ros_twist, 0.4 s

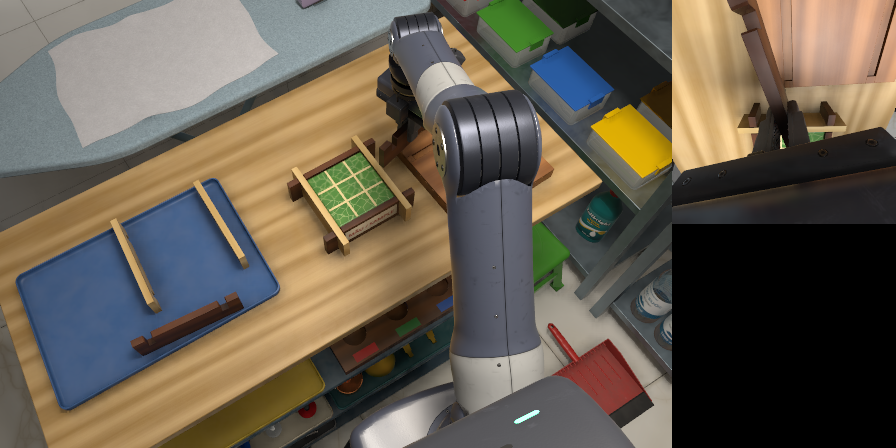R 604 -82 114, -1 0 -100, -87 -50 0, 12. Base. Camera -1 188 1009, 46 -9 -88, -29 -95 -5

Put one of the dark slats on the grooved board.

twist: {linear: {x: 0.028, y: -0.175, z: -0.038}, angular: {x: 0.00, y: 0.01, z: -0.52}}
gripper: {position: 0.000}
cmd_vel: {linear: {x: 0.000, y: 0.000}, angular: {z: 0.000}}
